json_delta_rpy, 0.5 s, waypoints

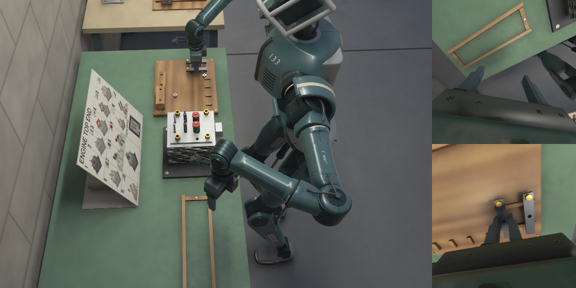R 357 -368 20, 0 0 -100, 0 -100 0, 17. L 300 396 212, 0 -1 -100, -66 -75 1, 82. Base. Camera 367 1119 1382, -4 -62 -79, -100 6 1

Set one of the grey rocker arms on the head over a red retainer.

{"right": {"position": {"x": 6.1, "y": 52.7, "z": 53.0}, "rotation": {"roll": 0.4, "pitch": 0.1, "yaw": -0.3}, "grip": 0.10}, "left": {"position": {"x": 0.2, "y": -0.1, "z": -0.2}, "rotation": {"roll": 0.3, "pitch": 0.2, "yaw": 0.4}}, "base": {"forward": -0.3, "left": 0.3, "turn_left": 0.0}}
